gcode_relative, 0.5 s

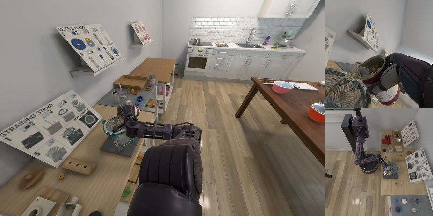R 392 -510 1032, 49 -53 -70, 29 -65 70, 69, tips 13 -1 105, 17 82 106, 3 79 105, -11 79 102, -23 77 91. Base. Head -77 40. Camera 69 -87 1474, 17 -74 -65, -98 -22 0

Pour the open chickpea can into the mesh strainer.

G91 G1 X0.3 Y-0.4 Z-3.2 A-11.6 B9.7 C-1.0 S54.0
